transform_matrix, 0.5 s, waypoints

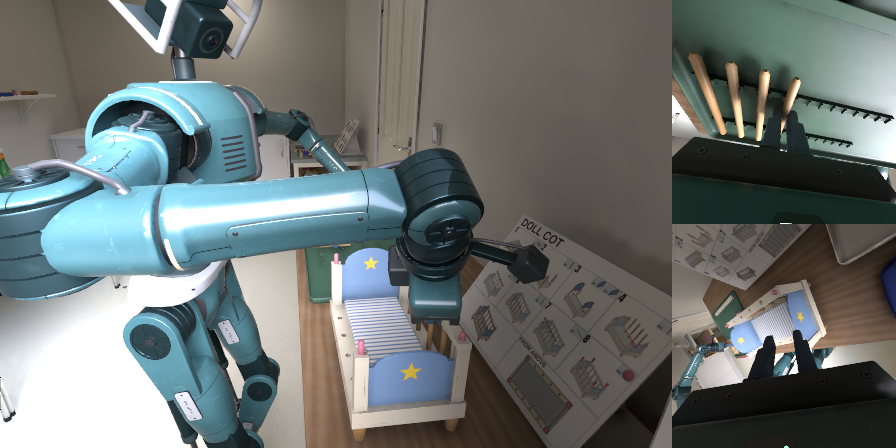R 461 -384 1095, 17 56 -81, -7 -82 -57, 25. L 303 442 814, -36 -6 -93, 17 -99 0, 9. Base. Camera 360 -794 1352, -4 94 -35, 100 4 0
right matrix: 0.983 -0.073 0.168 0.461 -0.156 -0.816 0.556 -0.384 0.096 -0.573 -0.814 1.095; gripper: 0.025
left matrix: 0.917 0.165 -0.362 0.303 0.153 -0.986 -0.061 0.442 -0.368 0.001 -0.930 0.814; gripper: 0.009
base: 0.000 0.000 0.000

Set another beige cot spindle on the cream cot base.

right matrix: 0.981 -0.082 0.178 0.454 -0.170 -0.808 0.565 -0.352 0.097 -0.584 -0.806 1.096
left matrix: 0.912 0.178 -0.370 0.305 0.162 -0.984 -0.075 0.434 -0.377 0.008 -0.926 0.844; gripper: 0.000
